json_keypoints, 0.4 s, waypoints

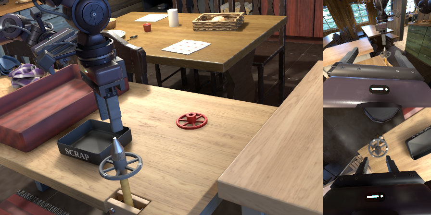R 383 -190 1006, 0 0 -100, 24 97 0, 52. L 452 48 1073, -10 -99 -7, -96 12 -25, 110. Base. Camera 61 -752 1332, 56 70 -44, 73 -67 -13
{"right": {"points": [382.9, -189.8, 1126.0, 374.4, -225.1, 1006.1, 391.9, -155.5, 1005.9]}, "left": {"points": [464.8, 167.3, 1081.3, 389.7, 56.0, 1056.8, 514.7, 40.5, 1088.9]}, "base": [0.0, 0.0, 0.000]}

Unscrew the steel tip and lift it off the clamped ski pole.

{"right": {"points": [384.2, -187.8, 1099.7, 372.0, -219.8, 979.7, 397.0, -156.3, 979.7]}, "left": {"points": [464.8, 167.4, 1081.3, 389.8, 56.1, 1056.7, 514.7, 40.6, 1089.0]}}
